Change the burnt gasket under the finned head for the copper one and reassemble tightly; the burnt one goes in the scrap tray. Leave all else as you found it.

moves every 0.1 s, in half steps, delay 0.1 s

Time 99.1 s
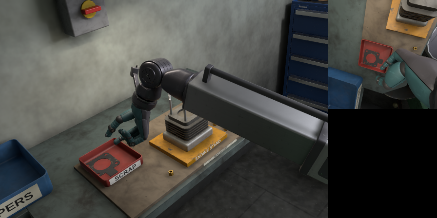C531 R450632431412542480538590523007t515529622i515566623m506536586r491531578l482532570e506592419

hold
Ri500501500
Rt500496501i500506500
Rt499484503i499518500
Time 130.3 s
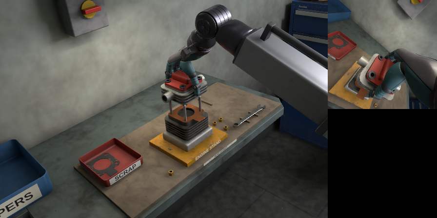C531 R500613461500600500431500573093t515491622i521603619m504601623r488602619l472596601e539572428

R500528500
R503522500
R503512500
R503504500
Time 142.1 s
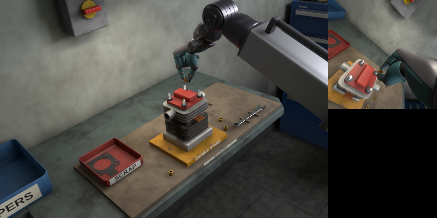C531 R501610467498600503431497573000t515539622i516563622m507533572r492529565l483531557e541571432

R452518472
R475512487
R493504498
hold
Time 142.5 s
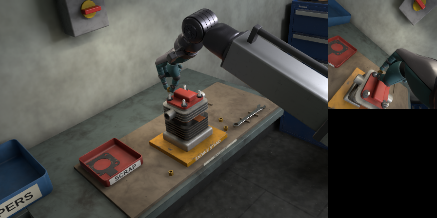C531 R490613461498600503431497573000t515539622i516562622m507533572r492529565l483531557e531573427

R501500502
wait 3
R500506500t502512496i502490498
R502512499t502513495i502489498m500500499r500500498l501500501
R501510502t502512495i502488497m500500498
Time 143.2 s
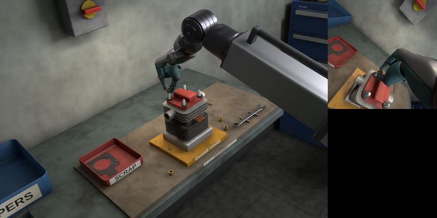C531 R490614460498600503431497573000t515539622i516563622m507533572r492529565l483531557e531574427

R498504504l501500500
R501500502
R505500496
R504502499
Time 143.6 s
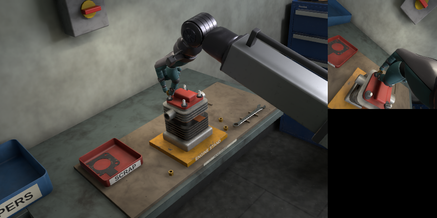C531 R490615460498600503431497573000t515539622i516562622m507533571r492529565l483531557e531575427

R500504503
hold
hold
hold
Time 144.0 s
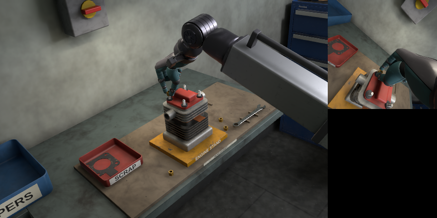C531 R490616460498600503431496573000t515539622i516562622m507533571r492529565l483531557e531576426

R503502503
R503506503
R501510502
R501508502t502509497i501491498
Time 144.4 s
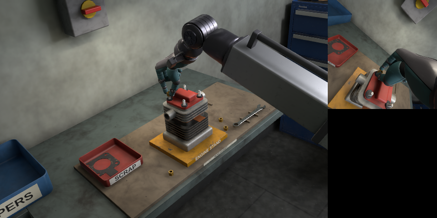C531 R490616460498600503431496573000t515539622i516562622m507533571r492529565l483531557e531576427

R501504502t501503499i500497499r500500499l501500500
Rt500499500i500501500r499500500l499500500
Rr499500500l500500501
Rt500499500r500501500l500500501
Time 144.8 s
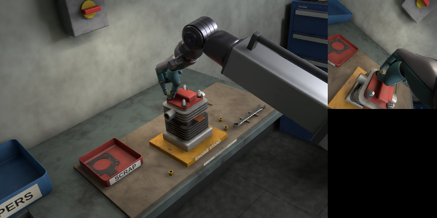C531 R490617460498600503431496573000t515539622i516564622m507533571r492529565l483531557e531577426

Rt500499500i500501500r501500500l501500500
Rt500497500i500502500
Rt501498500i500503500
Rt501498500m500500502r500500501l500500502
Rt500495500i499503501m500500506r499500503l500500506
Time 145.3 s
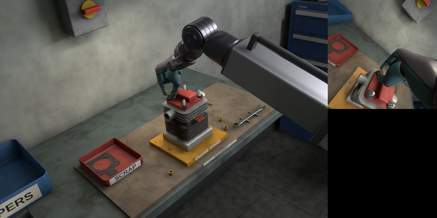C531 R490617460498600503431496573000t515536622i516566622m507533571r493529565l483531557e531577426

Rt500493500m500501505r499499506l500499507
Rm500502510r499501509l500501507
Ri500499500m500502507l500501504
Rt500499500m499502506r500502505l500501503
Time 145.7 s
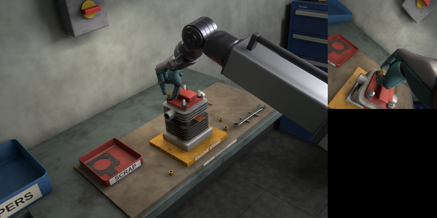C531 R490617460498600503431496573007t515529622i515569623m507534579r492529573l482531564e531577426

Ri500498500m499502506r500502504l500501506
R503496503i500498500
R512476505l500501504
R526458509
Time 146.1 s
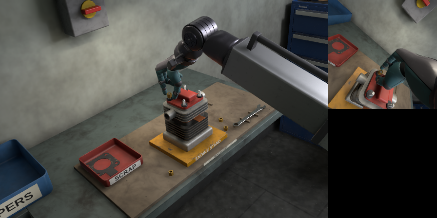C531 R490617460498600503431497573008t515529622i515567623m506536586r492531578l482532570e531577426

R555460518
R583476526
R596496528
R596516528
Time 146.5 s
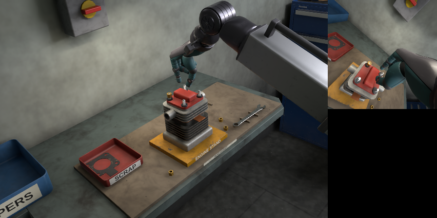C531 R504610464497600503431496573008t515529622i515566623m506536586r492532579l482532570e541571429

R590536528
R583550526499500498500
R573566524
R562576520
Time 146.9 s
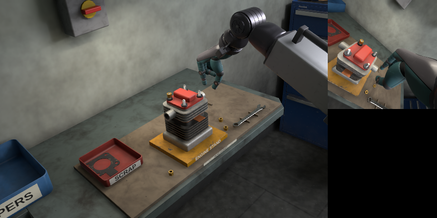C531 R522618469498600502431497572008t515529622i515566623m506536586r492532579l482532570e558578433

R548588516
R537592513
R526596509
R517594507
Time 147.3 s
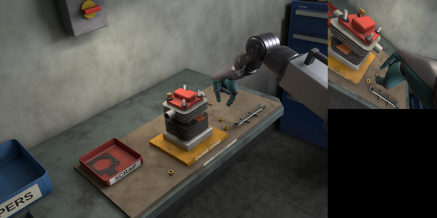C531 R532637472498600502431497572008t515529622i515566623m506536586r492532579l482532570e568593434

R510582505
R505560503
R503532503
R501512502
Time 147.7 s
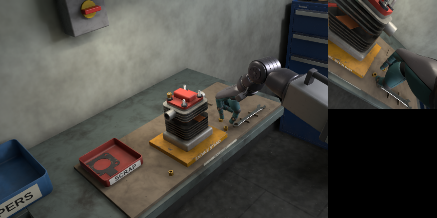C531 R534653473498600502431497572008t515529622i515566623m506536586r492532579l482532570e571608434

hold
hold
hold
R500520500500498500500
R497540500500496500500
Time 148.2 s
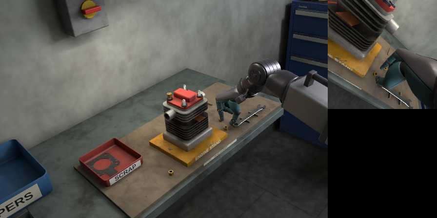C531 R534654473498600502431497572008t515529622i515566623m506536586r492532579l482532570e571609434

R498536501
R500520500
R501508502
hold
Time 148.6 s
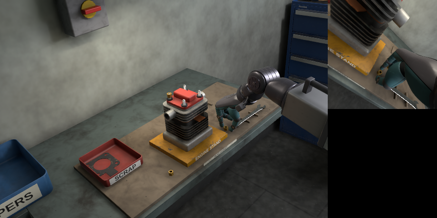C531 R533660473498600502430497571008t515529622i515566623m506536586r492532579l482532570e571615434

Rt500502500i500498500
Rt500505500i500495499
hold
Rt500506500
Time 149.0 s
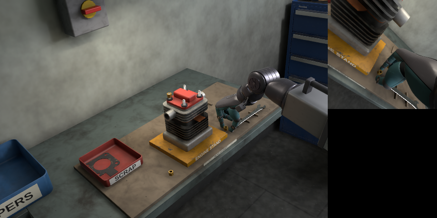C531 R534660472498600502430497571005t515529622i516563622m506536586r492532579l482532570e571615434

Rt500507499i500501500
Rt500507499i500503500
Rt500506499
Rt500505500i499503501
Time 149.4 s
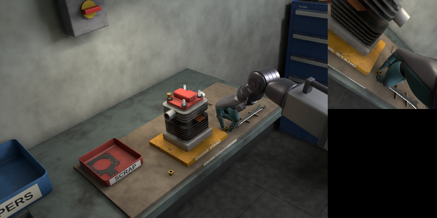C531 R534660472498600502430497571001t515534622i516563622m506536586r492532579l482532570e571615434

Rt500505500i499505501
Rt500506500i499508501
Rt500507499i500506500
Rt500508499
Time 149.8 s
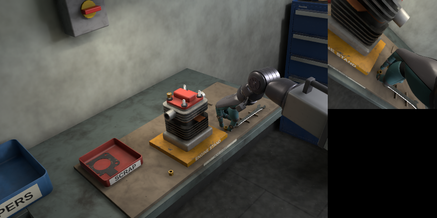C531 R534660472498600502430497571001t515536623i515569623m506536587r492532579l482532570e571615434

Rt501506497i501492499r500499499
Rt501510496i501487499m500499497r500499496l501500498
Rt500505497i500492499m501498496l501499497
Rt500505497i500495499m501498496r500499496l501499497
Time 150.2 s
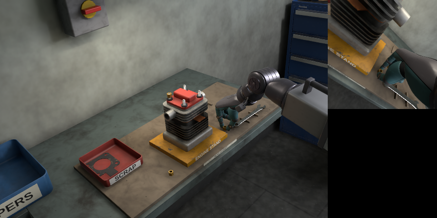C531 R534661473498600502430497571000t516540622i516565623m506536586r492531577l482532569e571615434

Rt501510496i501491499m500498496r500499496l501499496
Rt501512495i502490498m500498496r500499496
Rm500498496r500499496l502500496
Rm500498496r500499496l501500496
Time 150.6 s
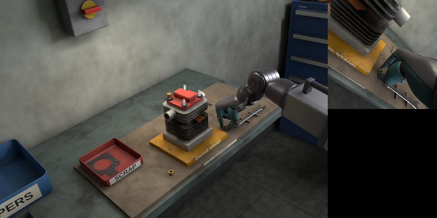C531 R533661473498600502430497571000t516541621i516564623m506535583r492530573l483531564e571615434

Ri501490498m500499496r500499496l501500496
Rm500499496r500499496l500500497
Rt501511496m501499496r500499496l500500497
R501496502t500509497m501499496r500499496
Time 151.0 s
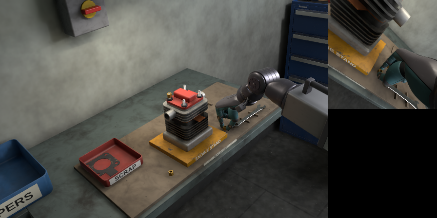C531 R533661473498600502430497571000t516541621i516564623m506534580r492529569l483530560e571615434

R500474500i501492498m500499496r500500496l500501498
R498448501t500508497m500499496
R497422503i501494499m500499496
R494408502t501507497m500499496r500501498l501500500
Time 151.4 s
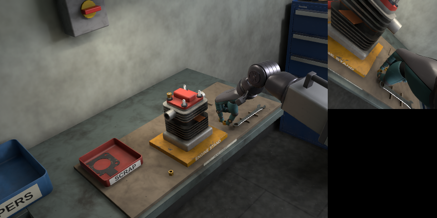C531 R533653472498600502430497571000t515541622i515564622m507534576r492528565l483531557e571610434

R487404501m500499496l501500501
R480404501500502500500
R472406501t501506498
R460412500
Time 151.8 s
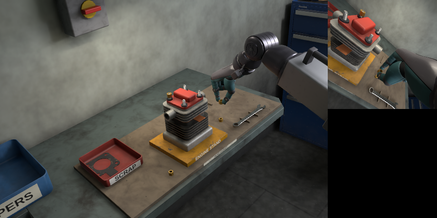C531 R530632472498600503431497572000t515541621i516565623m507533572r492529564l483531557e568593435

R446422502
R435432501l501500502
R421448500i501495499m500500501r499500499
R415468500498502501500
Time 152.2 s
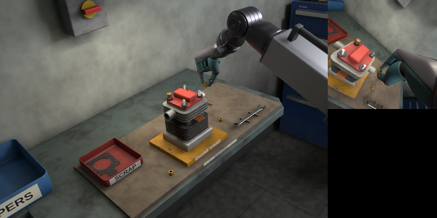C531 R517616472498600503431497572000t515540622i516564623m507533571r492529565l483531557e557578436

R425486502i500494499
R443500502
R470504502
R491502502
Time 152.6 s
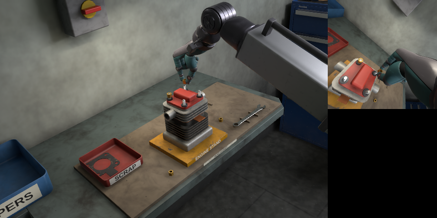C531 R503613472498600502431497573000t515541621i515565623m507533572r492529565l483531557e542573437

R501500502
hold
R501500502
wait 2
R504506499t501510496i502490498l500500501
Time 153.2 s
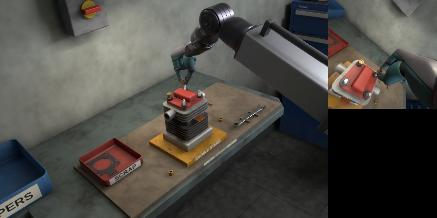C531 R502613472498600502431497573000t516541622i515564623m507533572r492529565l483531557e541574437

R506510498t501511496m500500499
R506508500i502488498m500500498r500500498
R503504503l501500500
R503502500t501511496
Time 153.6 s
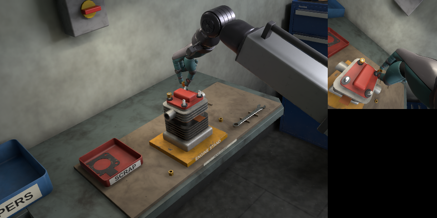C531 R503615471498600502431497573000t515541622i516564623m507533571r492529565l483531557e542575436

R503502497
Ri501490498
R501502502
R503502503
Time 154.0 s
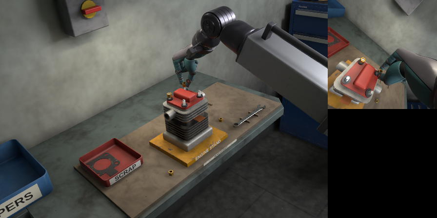C531 R503615471498600502431497573000t515541622i516564622m507533571r492529564l483531557e542575436

hold
R501500502
hold
hold
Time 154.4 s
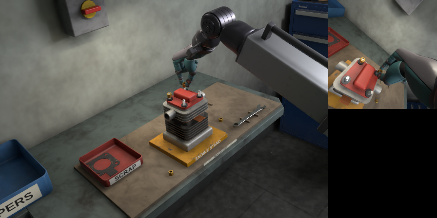C531 R503616471498600502431497573000t515541622i516564622m507533571r492529564l483531557e542576436

R501504502
R501508502
R501508502
R503508500t502509496i501492498
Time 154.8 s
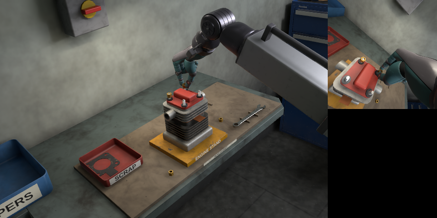C531 R503617471498600502431497573000t515541622i516564622m507533571r492529564l483531557e542576436

Rt501503499i500497500r500500499
Rt500499500i500499500r500500501l500500501
Ri501500500r499500500l499500500
Rt500498500i501500500r500500499l501500500
R501500502t500498500i500501500r500500499l501500500
Rt500496500i499502500l501500500
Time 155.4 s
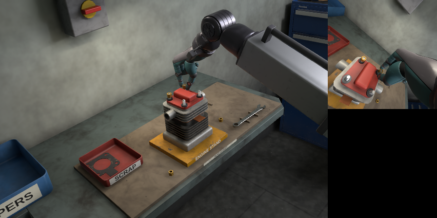C531 R503617471498600502431497573000t515540622i516566623m507533570r492529565l482531557e542577436

Rt500492500i499505500m500500504r500500503l500500504
Rt500491500m500500507r500499505l500500505
Ri499502500m500502511r499501509l500501510
Ri500499500m500502509l500500505
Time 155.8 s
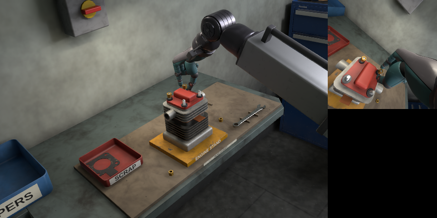C531 R503617471498600502431497573005t515531622i515571623m507533575r492528569l483531561e542577436

Ri500497500m500502506
Ri500497500m499502504r500501503l500501502
Ri500497500m499502504r500501503
Rr500502503l500501506
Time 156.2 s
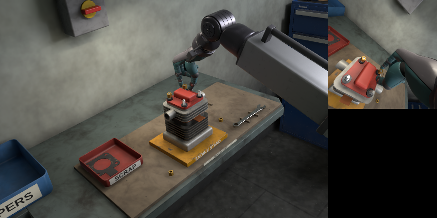C531 R503617471498600502431497573007t514529622i515568623m506535584r492530575l482531566e542577436

hold
Rm500500501l500501502
R505498503l500501501
R519492510
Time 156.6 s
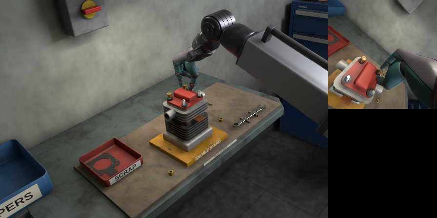C531 R503617471498600502431497573007t514529622i515567623m506536586r492532578l482532570e542577436

R537490521
R560506533l500500501
R578528541
R579548543
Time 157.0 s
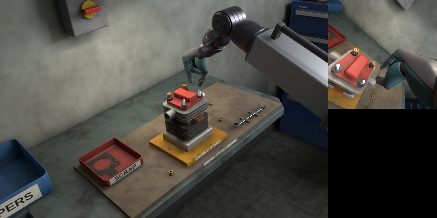C531 R510617475498600502431497573007t514529622i515567623m506536586r491532578l482533570e548577439

R574562539
R560576533
R549586526
R535594520
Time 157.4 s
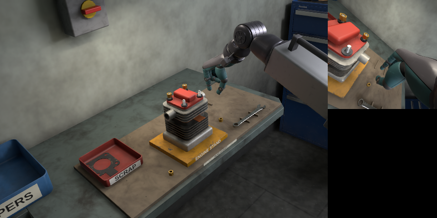C531 R525630483497600502431497572007t514529622i515566623m506536586r491532578l482532570e562588445

R525596513
R512582508
R507562505
R503534503
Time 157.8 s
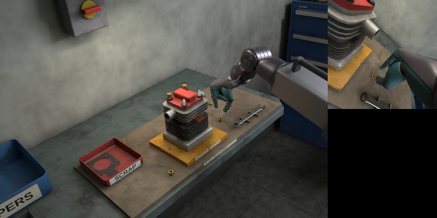C531 R531651486498600502431497572007t514529622i515566623m506536586r491532578l482532570e567605447

R501512502
hold
R500500500
hold
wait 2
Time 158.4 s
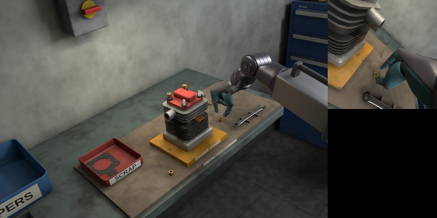C531 R531654486498600502431497573007t514529622i515566623m506536586r491532578l482532570e567609447

R501520502
R500540500
R500536500
R500520500
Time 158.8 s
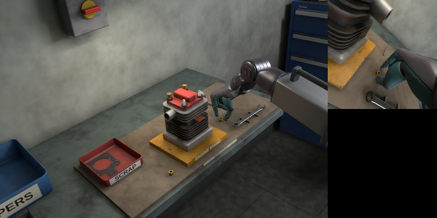C531 R531659486498600502431497573007t514529622i515566623m506536586r491532578l482532570e567613447

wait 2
Rt501501501i501498500
Rt501504500i501495499
Ri501495499
Rt501506500
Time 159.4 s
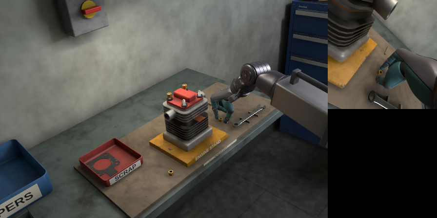C531 R531660486498600502431497573006t514530622i516564623m506536586r491532578l482532570e567615447

Ri499502501
Rt500506500i499504501
Rt500506499i499502500
Rt500507499i500498500
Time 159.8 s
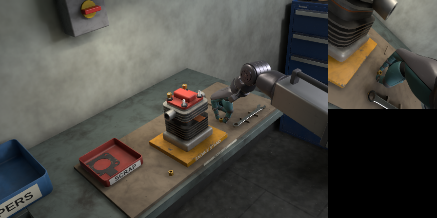C531 R531660486498600502431497573003t515532623i516564622m506536586r491532578l482532570e567614447

Rt500507499i500498500
Ri500501500
Rt501502499
Rt501505497i501496499m500500499r500499499
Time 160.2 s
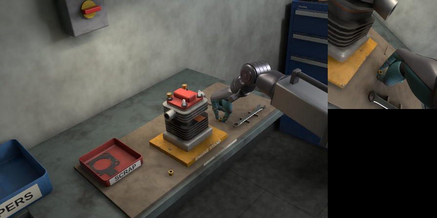C531 R531660486498600502431497573000t515537623i516564622m506536587r491532578l482532570e567615447

Rt501510496i501491498m501498496r500499496l501499497
Rt502513495i502488497
Rt501512496m500498496r500499496l502499496
Rm500498496r500499496l502500496
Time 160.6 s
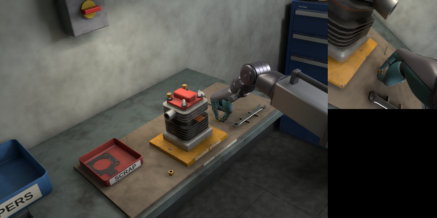C531 R531661486498600502431497573000t515539621i516563622m507535584r492531576l482532568e567615447

Rm500498496r500499496l502500496
Rm500498496r500499496l501499496
Rm500499496r500499496l500499496
R501496502
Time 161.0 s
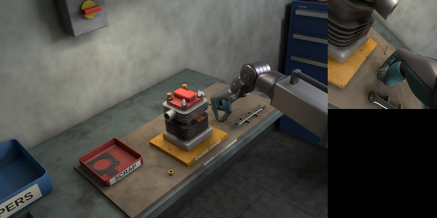C531 R531661486498600502431497573000t515539622i516563622m506534582r492530572l484531563e567615447

R501470502t501510496i501491498m501499496r500499496l500500497
R500440500t501509497i501492499m501499496r500499496
R496416495t501508497m500499496r500499496l501500498
R492402491i501492498m500499496r500500496
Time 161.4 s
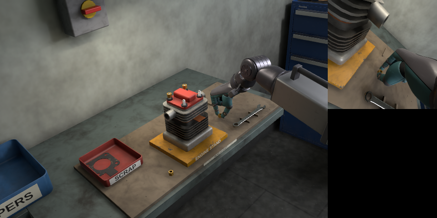C531 R531656486498600502431497573000t515539622i516563622m507533578r492529568l483530559e567609447

R487398485i501493498m500499496
R480400477i500494499m500499496l500501500
R473406468m500500497l500501501
R465412459
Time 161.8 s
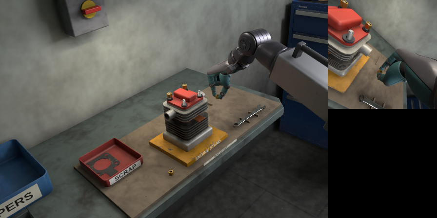C531 R528633482498600502431497573000t515539622i516563622m507532573r492528565l484531557e565591444

R457422450
R449432444t501507498r500501499
R442444436m500500501l501500502
R438458429
